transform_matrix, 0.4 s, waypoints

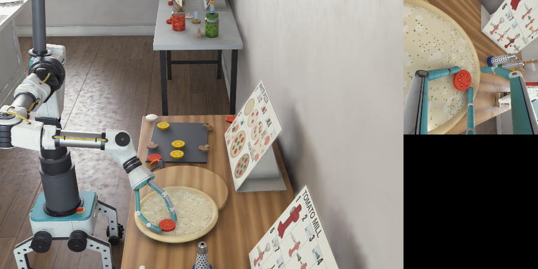R 553 -707 53, 54 -54 -64, -39 -84 38, 61, tips 0 -38 199, 30 17 199, -33 19 199. Base. Camera 607 -1894 1066, 4 86 -50, 100 -4 0
matrix: 0.749 -0.387 0.537 0.553 -0.043 -0.838 -0.544 -0.707 0.661 0.385 -0.644 0.053; gripper: 0.061; thumb: 0.000 -0.038 0.199; index: 0.030 0.017 0.199; middle: -0.033 0.019 0.199
base: 0.000 0.000 0.000

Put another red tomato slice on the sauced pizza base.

matrix: 0.749 -0.387 0.538 0.553 -0.043 -0.838 -0.543 -0.707 0.661 0.384 -0.644 0.055; gripper: 0.075; thumb: 0.000 -0.044 0.199; index: 0.039 0.022 0.200; middle: -0.037 0.022 0.199
